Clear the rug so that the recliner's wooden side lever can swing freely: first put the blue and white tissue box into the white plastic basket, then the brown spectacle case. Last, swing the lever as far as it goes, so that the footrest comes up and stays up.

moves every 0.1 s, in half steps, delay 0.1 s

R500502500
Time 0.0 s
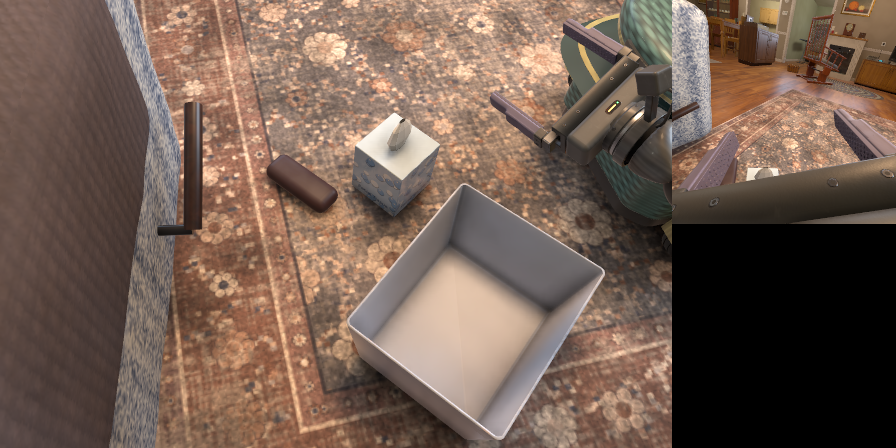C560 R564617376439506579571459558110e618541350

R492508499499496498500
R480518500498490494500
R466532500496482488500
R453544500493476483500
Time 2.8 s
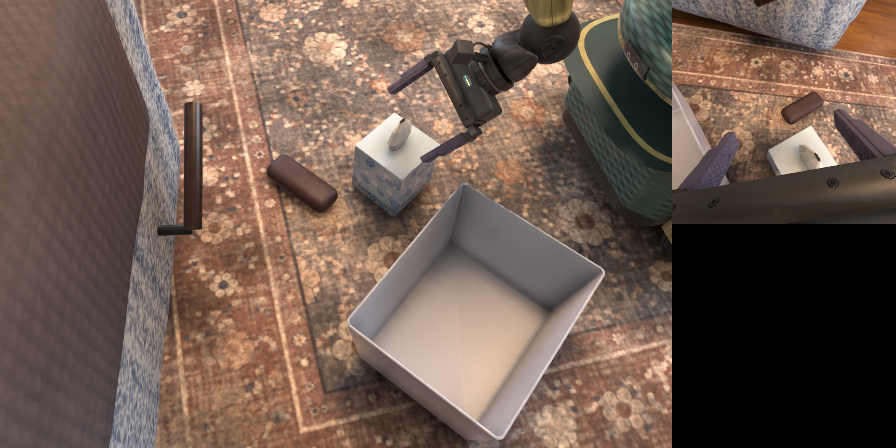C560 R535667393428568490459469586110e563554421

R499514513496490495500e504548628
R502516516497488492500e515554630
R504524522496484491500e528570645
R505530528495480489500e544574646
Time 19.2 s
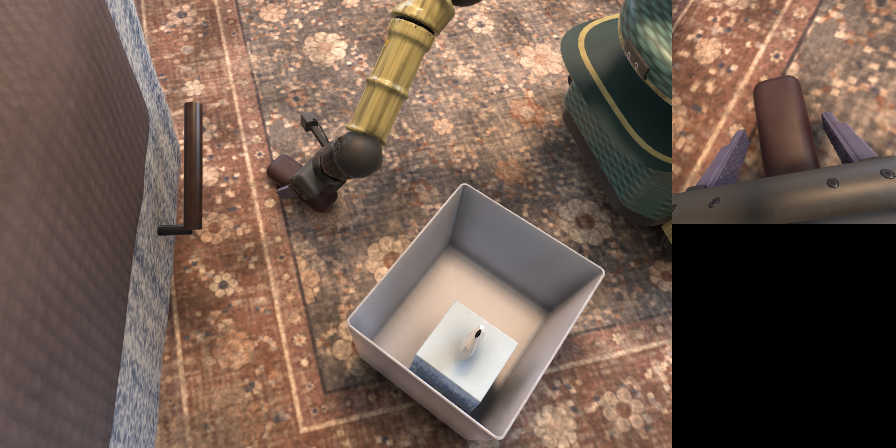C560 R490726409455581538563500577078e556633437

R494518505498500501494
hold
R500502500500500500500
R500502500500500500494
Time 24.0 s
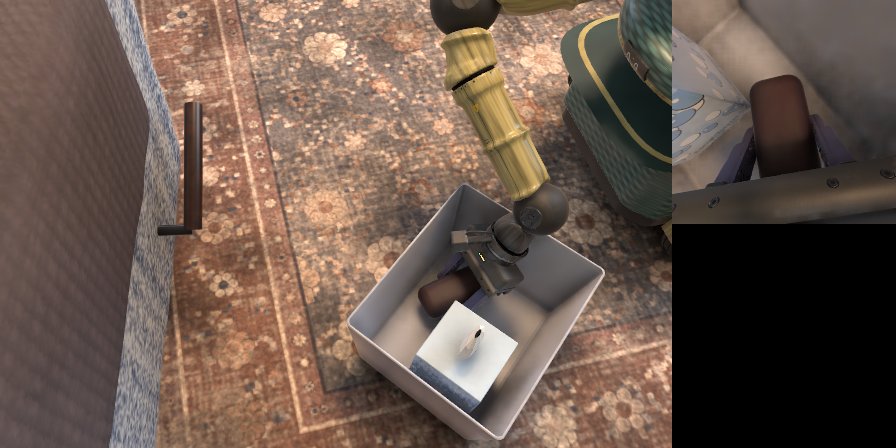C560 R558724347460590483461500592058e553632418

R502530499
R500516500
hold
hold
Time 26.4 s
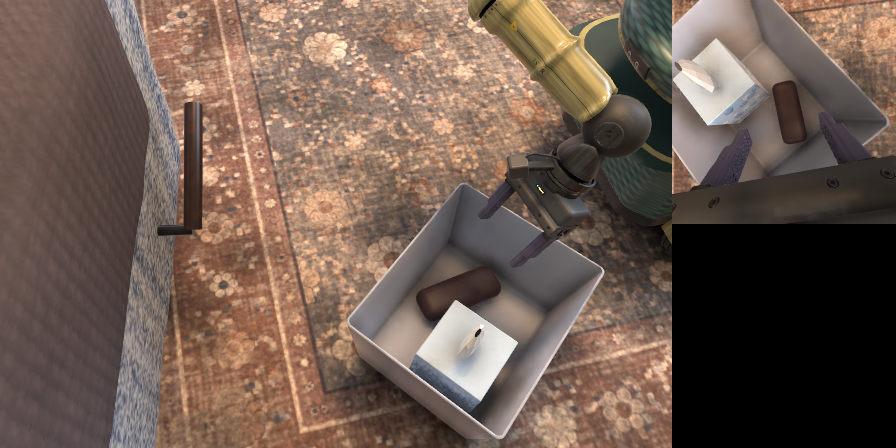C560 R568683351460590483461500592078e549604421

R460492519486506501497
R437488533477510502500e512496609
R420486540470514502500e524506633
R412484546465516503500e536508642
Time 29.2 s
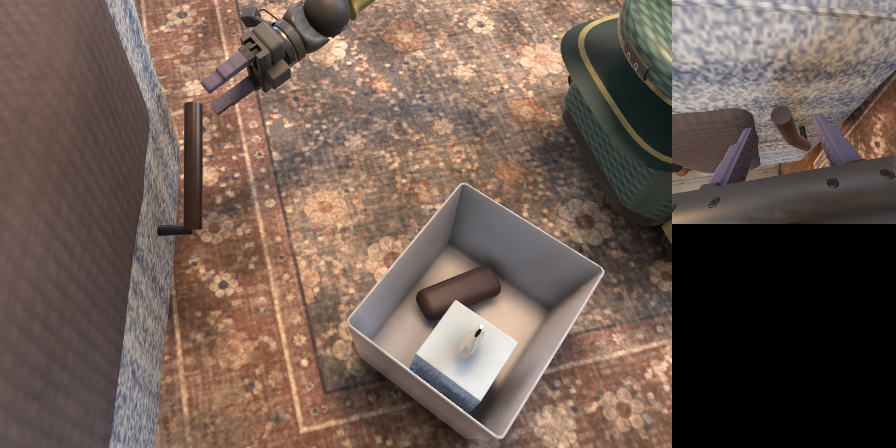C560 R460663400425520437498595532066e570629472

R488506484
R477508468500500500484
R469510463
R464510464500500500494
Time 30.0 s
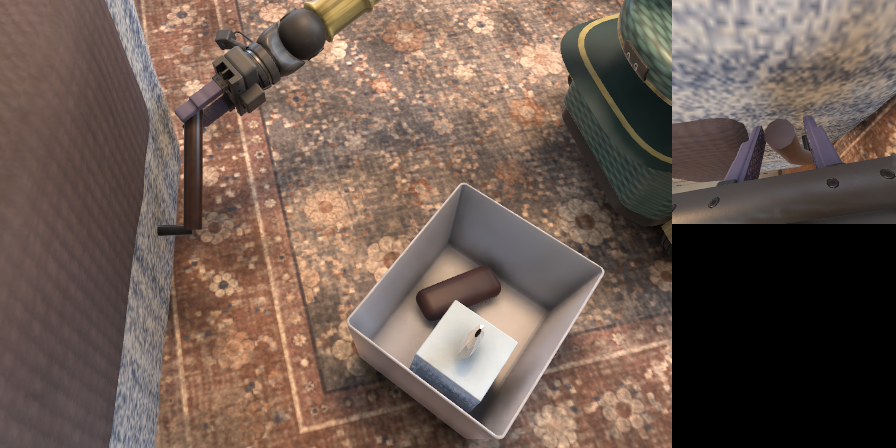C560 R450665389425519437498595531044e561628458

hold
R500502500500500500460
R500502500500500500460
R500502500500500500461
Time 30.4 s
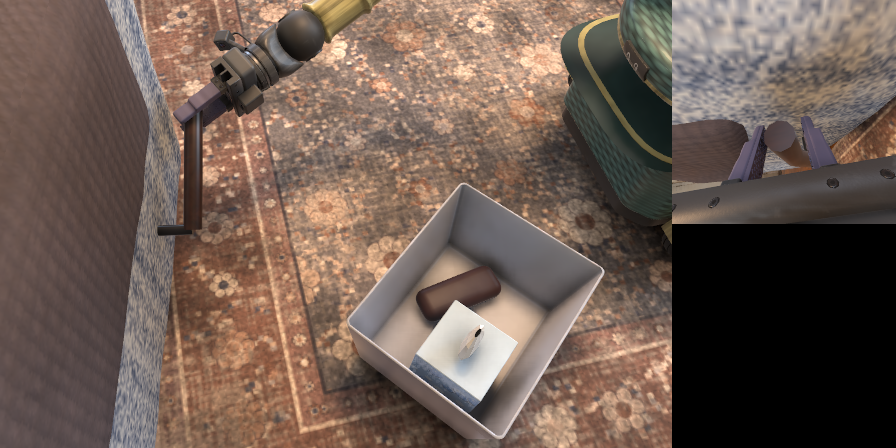C560 R450665389425519437498595531029e561628457

hold
hold
hold
R501492494507500500500
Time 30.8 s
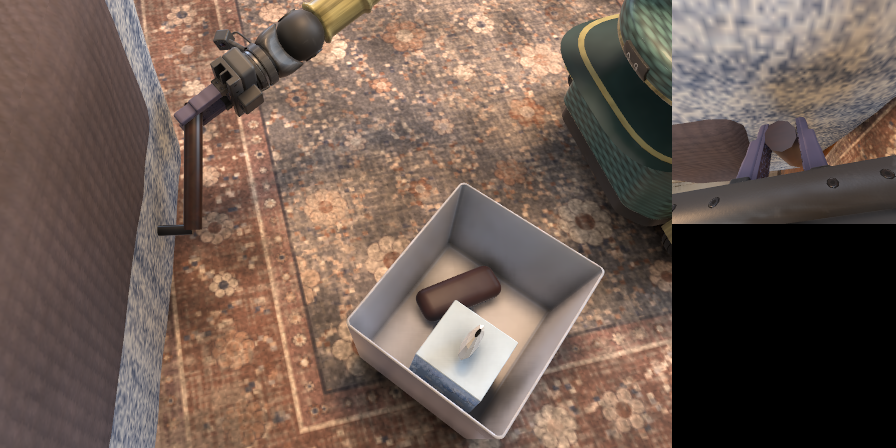C560 R450665389425520437498595532028e561628457

R501480487516500501500
R502466479522500504500
R504450468528498505500
R504440458531496505500
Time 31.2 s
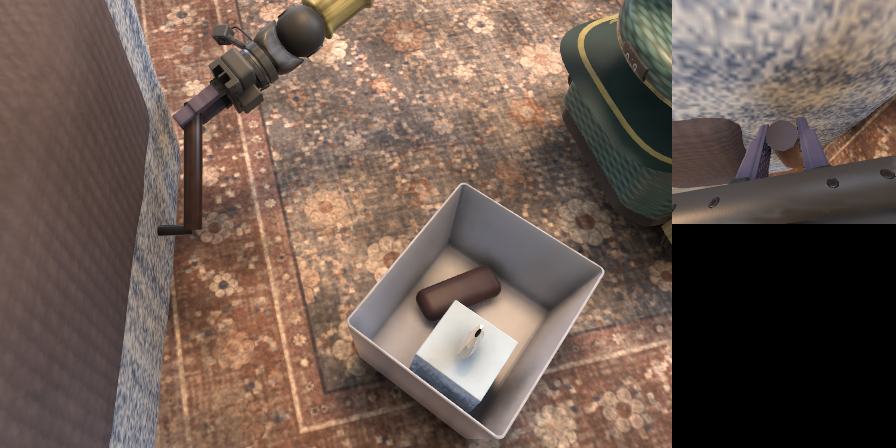C560 R450664388424527441500590543029e560625458

R505438452531496505500
R504442448531496505500
R505444445532494507500
R506446439532494507500
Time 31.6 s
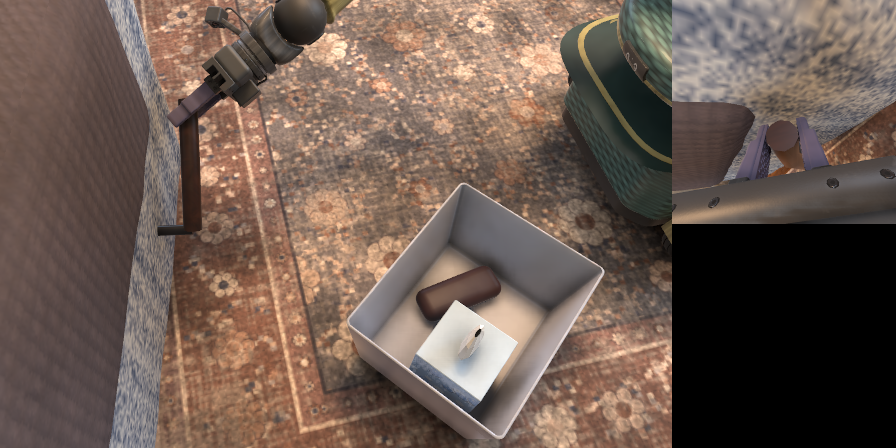C560 R450657384423540450500578562029e557614456

R506450434531492505500
R507452431531492505500
R506456426531492505500
R507462424531492505500
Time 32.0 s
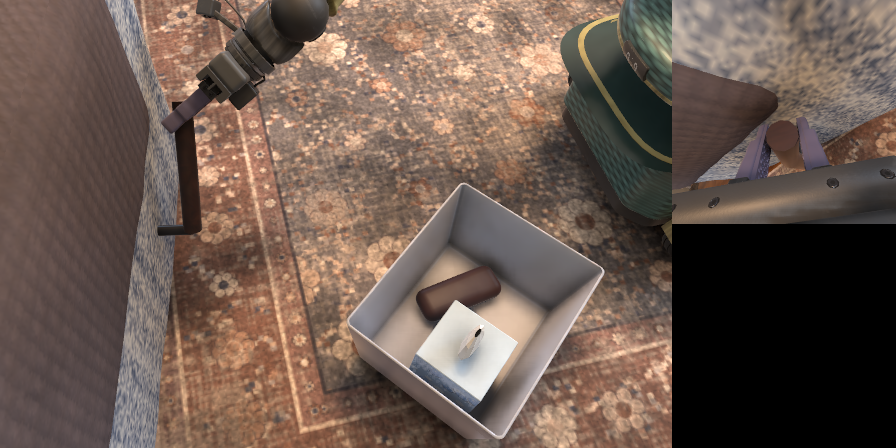C560 R450651377423550460499562578030e554600448

R507466421531492505500
R507470418531492505500
R508474415530492503500
R508480413530492503500
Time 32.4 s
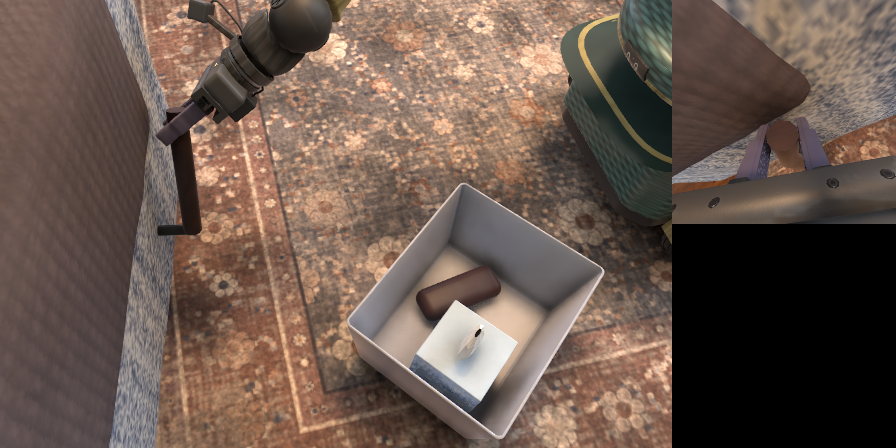C560 R450646370422556473499543590030e552588435

R507484411531490502500
R509490410531490502500
R508494408530490501500
R508500408530490501500
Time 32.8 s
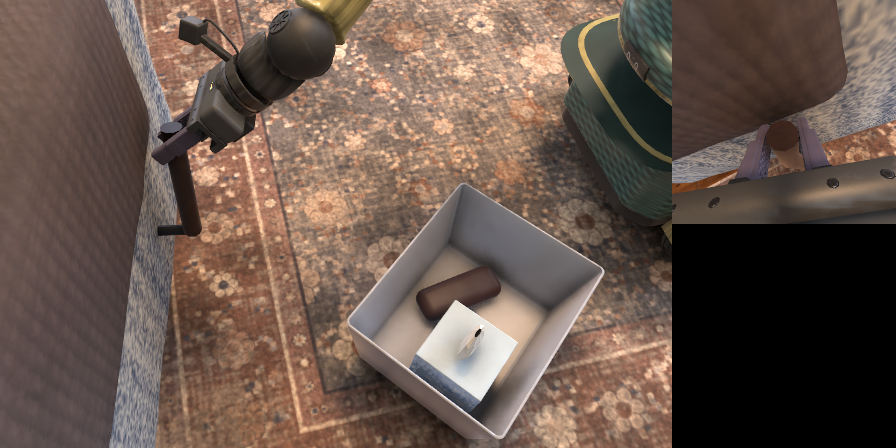C560 R451643361421560486499521598030e552582419

R507504411530490501500
R508510413530490501500
R507516414530490501500
R507518418527490500500
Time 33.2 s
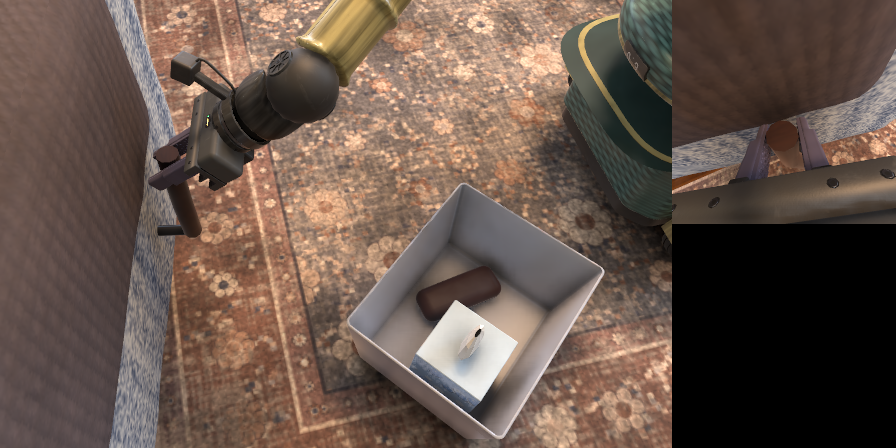C560 R451642352421561500498498600029e553582403

R507522424524492500500
R505522432516492498500
R500506503499500498500
hold
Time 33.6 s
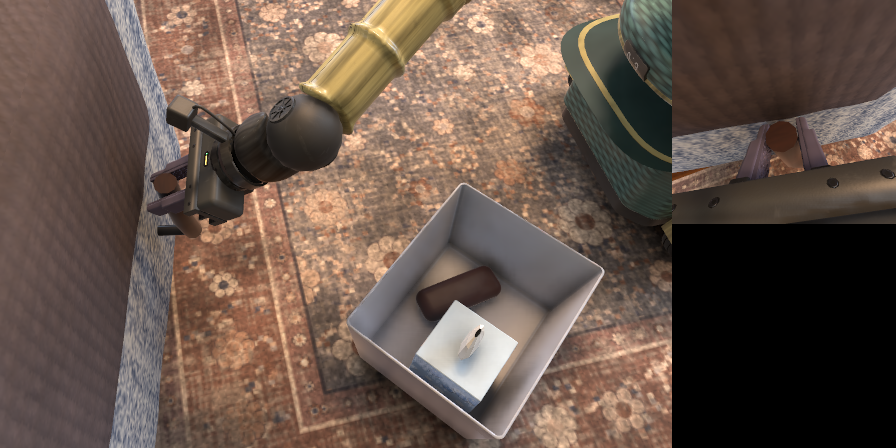C560 R452643345420560508498485599028e555588389

hold
hold
R499504508
hold
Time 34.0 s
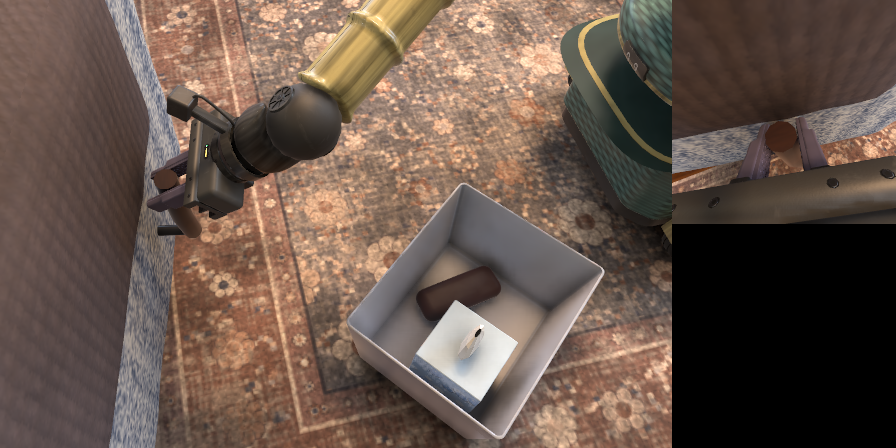C560 R452643346421561505498489599028e555586392

R499506498504498499500
R500510483507494500500
R500512476510494500500
R501516467514494499500
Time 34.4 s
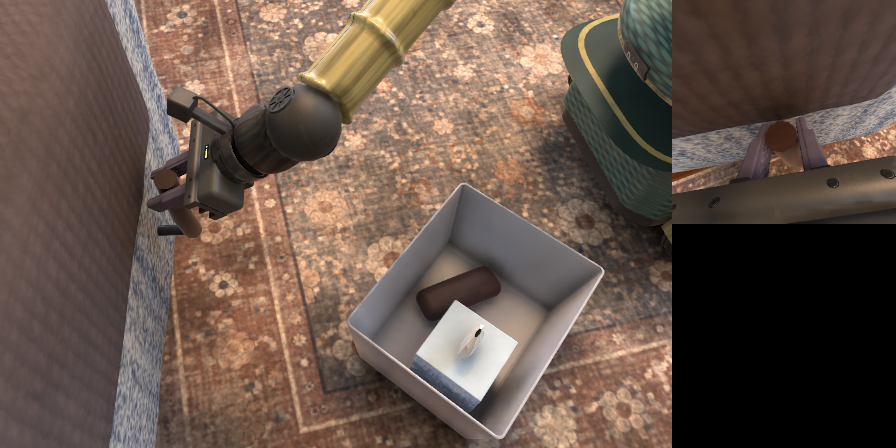C560 R452643346420560506498488599028e555586392

R502518459513494498500
R503520449509492499500
R503522449
R500506500500500500500
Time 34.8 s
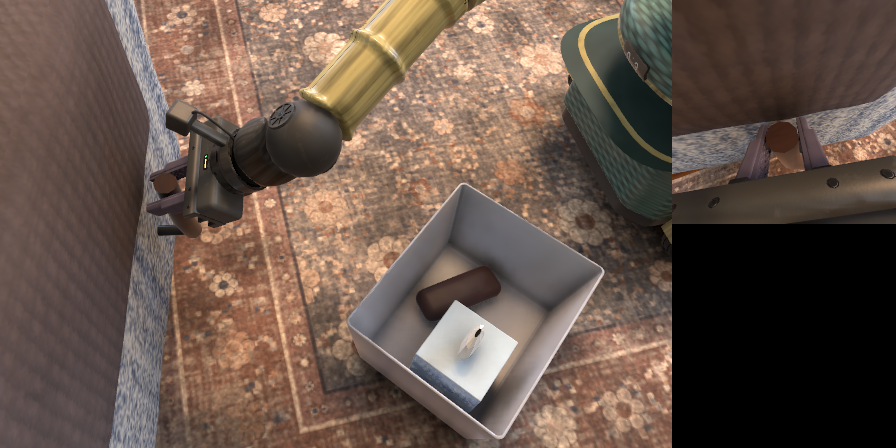C560 R451643345420559511500481598030e556589387

hold
hold
R502506499
hold
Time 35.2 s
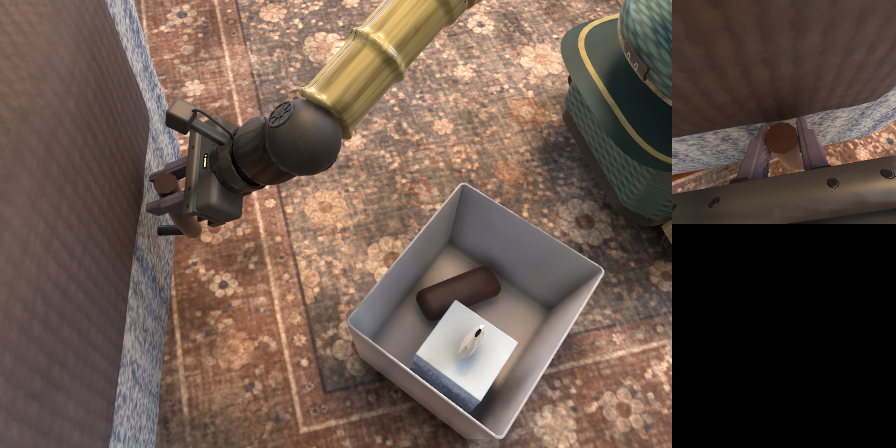C560 R451643345420559510499482598029e556588388

R502506499504500499537
hold
hold
hold
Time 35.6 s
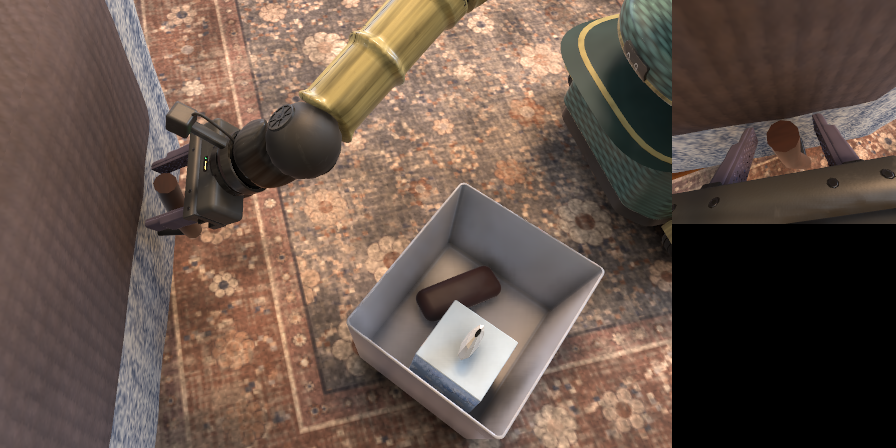C560 R451644345420559511499481598066e556589387

R500502500500500500500
hold
hold
R513492498
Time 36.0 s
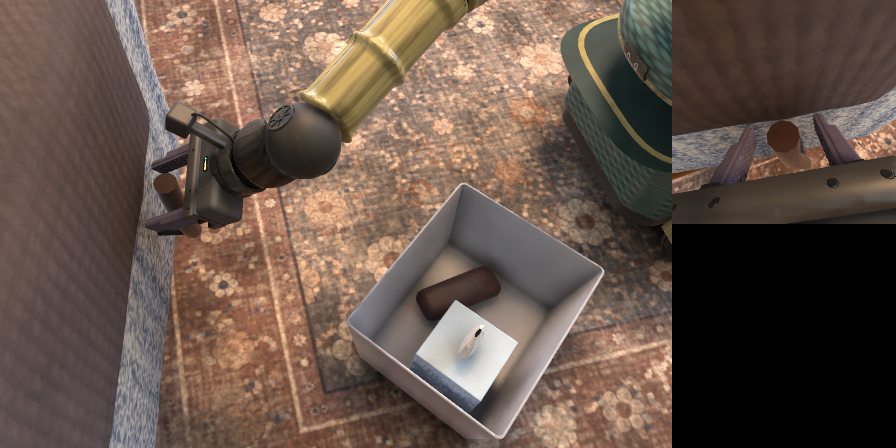C560 R451644345420559511499481598066e556589387

R534478495500500500510
R555456495
R573442492500500500523e518406529
R580430491e525404528
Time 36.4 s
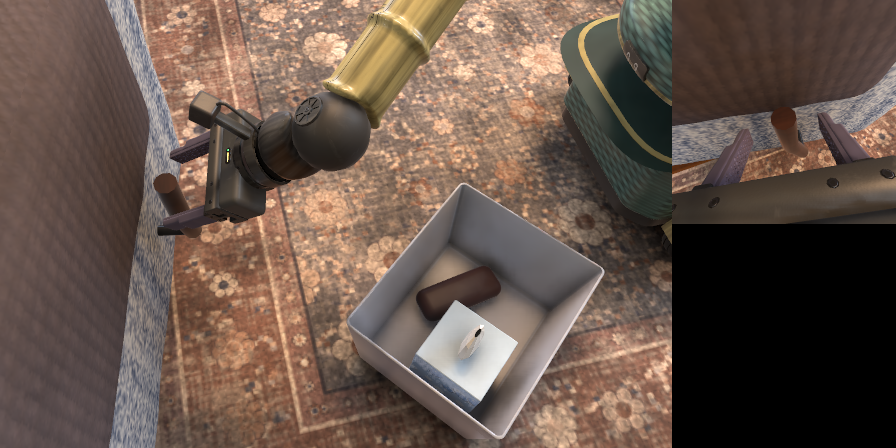C560 R460637344420559511499481598086e557579389

R579428490502500499514e531410522
R566438492
R545456494
R525478497499500498500
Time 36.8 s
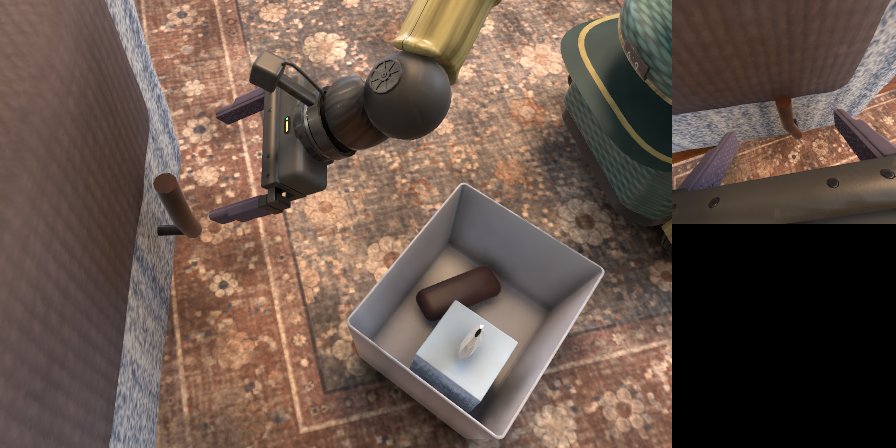C560 R475623342420559511499480598110e563560394

R510494497
hold
hold
hold
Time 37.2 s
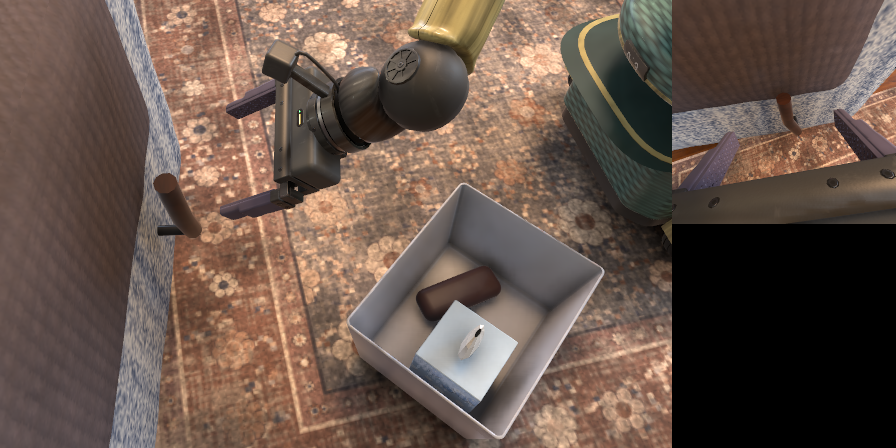C560 R477621341420559511499481598110e565557395

hold
hold
hold
hold
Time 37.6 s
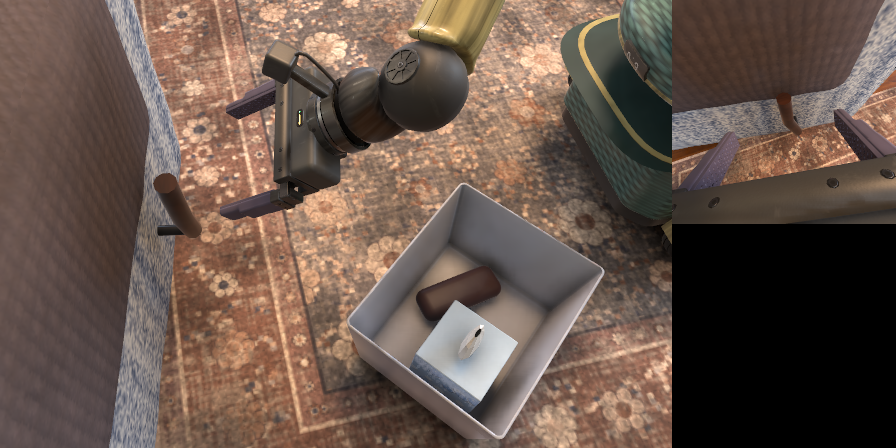C560 R477621341420559511499481598110e565557395

hold
hold
hold
hold
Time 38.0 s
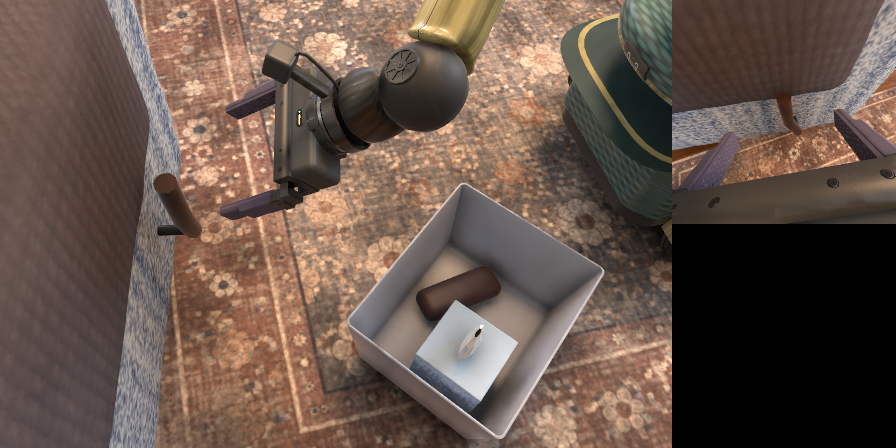C560 R477621341420559511499481598110e565557395

hold
hold
hold
hold
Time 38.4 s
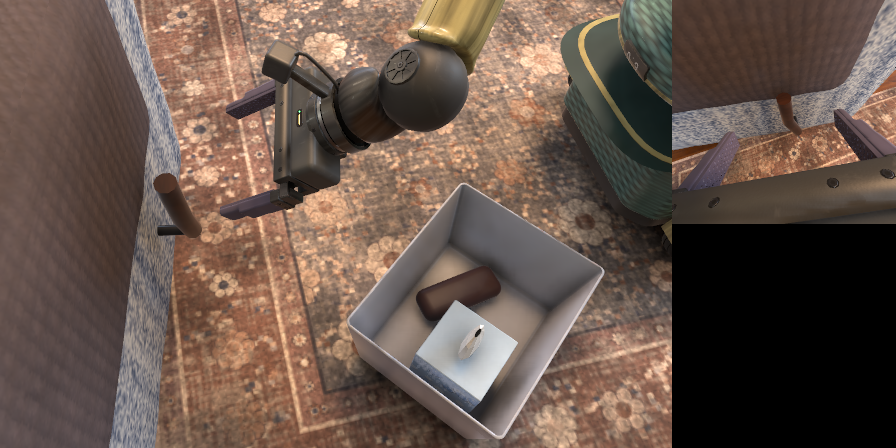C560 R477621341420559511499481598110e565557395

done
